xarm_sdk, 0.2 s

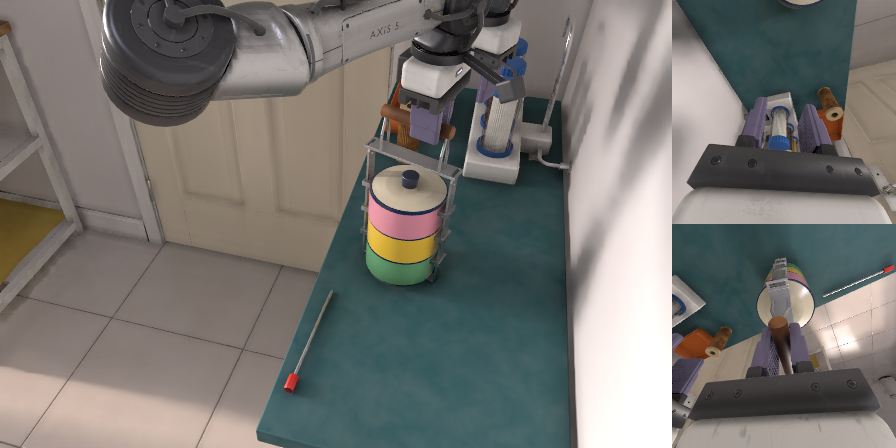R 378 -125 269, -1 0 -100, 4 -100 0, 17. L 366 25 259, 1 0 -100, -100 9 -1, 40. Base. Camera 653 -719 681, -43 60 -67, 81 59 1
right.set_servo_cartesian([377.9, -125.3, 268.9, -179.9, 0.4, 2.5])
right.set_gripper_position(154)
left.set_servo_cartesian([365.8, 25.3, 258.8, -179.7, 0.2, -95.1])
left.set_gripper_position(365)
base.move(0.0, 0.0, 0.0)

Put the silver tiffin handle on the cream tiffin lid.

right.set_servo_cartesian([377.9, -125.3, 263.9, -179.8, 0.4, 2.5])
right.set_gripper_position(0)
left.set_servo_cartesian([365.7, 25.3, 258.9, -179.7, 0.2, -95.1])
base.move(-0.1, 0.0, 0.0)
